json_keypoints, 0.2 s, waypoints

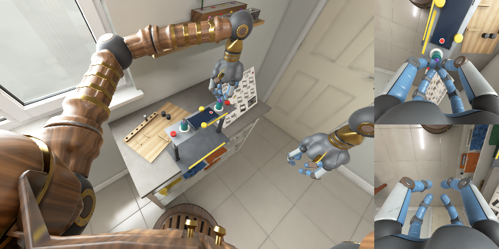R 426 -410 249, 0 0 -100, 100 2 0, 38, tips 0 -29 179, 28 0 179, 0 29 178, -28 0 179. L 649 -43 371, 0 0 -100, -41 91 0, 11, tips 0 15 176, 15 0 176, 0 -15 176, -15 0 176. Base. Camera 110 12 807, 60 13 -79, 21 -98 0
{"right": {"points": [425.8, -409.9, 369.4, 397.0, -410.5, 249.3, 454.9, -409.3, 249.4], "thumb": [0.0, -28.7, 179.0], "index": [28.2, 0.2, 178.5], "middle": [0.0, 28.8, 178.4], "ring": [-28.1, 0.1, 178.9]}, "left": {"points": [648.9, -43.5, 490.8, 642.7, -29.1, 370.8, 655.3, -57.1, 370.8], "thumb": [0.0, 15.4, 176.3], "index": [15.2, 0.2, 175.9], "middle": [-0.3, -14.9, 176.1], "ring": [-15.0, 0.1, 175.9]}, "base": [0.0, 0.0, 0.000]}

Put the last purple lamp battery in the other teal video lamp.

{"right": {"points": [425.8, -409.8, 369.3, 397.0, -410.5, 249.3, 455.0, -409.3, 249.4], "thumb": [0.0, -29.0, 179.1], "index": [28.8, 0.2, 178.1], "middle": [0.0, 28.3, 177.8], "ring": [-27.6, 0.1, 178.4]}, "left": {"points": [648.5, -43.5, 485.8, 644.5, -34.1, 365.8, 652.7, -52.4, 365.8], "thumb": [0.0, -9.1, 159.5], "index": [-19.6, 0.2, 149.8], "middle": [-0.2, 19.1, 150.9], "ring": [19.4, 0.1, 149.8]}}
